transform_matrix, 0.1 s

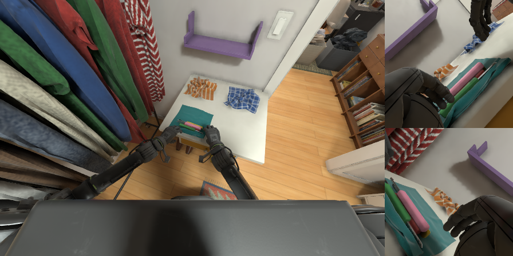R 450 -58 875, 50 8 -86, 85 14 50, 43, tips 12 12 104, 18 67 106, 4 67 105, -10 68 102, -24 69 92. L 453 96 855, 40 -27 -88, -73 49 -48, 43, tips 12 -12 104, 18 -67 105, 3 -67 105, -11 -67 102, -23 -69 92. Base. Head 0 57. Camera 122 27 1457, 54 -1 -84, 0 -100 2
right matrix: -0.161 0.853 0.496 0.450 0.987 0.140 0.081 -0.058 -0.001 0.503 -0.864 0.875; gripper: 0.043; thumb: 0.012 0.012 0.104; index: 0.018 0.067 0.106; middle: 0.004 0.067 0.105; ring: -0.010 0.068 0.102; little: -0.024 0.069 0.092
left matrix: -0.559 -0.729 0.396 0.453 -0.829 0.487 -0.275 0.096 0.008 -0.482 -0.876 0.855; gripper: 0.043; thumb: 0.012 -0.012 0.104; index: 0.018 -0.067 0.105; middle: 0.003 -0.067 0.105; ring: -0.011 -0.067 0.102; little: -0.023 -0.069 0.092
base: 0.000 0.000 0.000
head: 0.001 1.000

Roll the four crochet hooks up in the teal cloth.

right matrix: -0.135 0.767 0.627 0.449 0.991 0.104 0.087 -0.039 0.001 0.633 -0.774 0.867; thumb: 0.012 0.011 0.104; index: 0.018 0.066 0.106; middle: 0.004 0.066 0.105; ring: -0.010 0.068 0.103; little: -0.023 0.069 0.092
left matrix: -0.581 -0.685 0.440 0.455 -0.814 0.487 -0.317 0.095 0.003 -0.542 -0.840 0.857; thumb: 0.012 -0.011 0.104; ring: -0.011 -0.068 0.102
